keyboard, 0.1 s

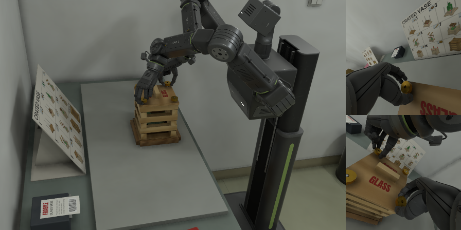R 15 732 1423, 1 100 -1, -100 1 1, 20, tips 13 23 104, 21 54 106, 6 57 105, -8 34 48, -18 34 44. L -74 730 1275, 0 100 0, 52 0 86, 32, tips 13 -17 105, 20 -62 105, 5 -61 105, -8 -34 56, -18 -33 50. Base. Camera 1788, 3 53 85, 100 -5 0

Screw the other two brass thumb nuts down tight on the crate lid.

R> x15
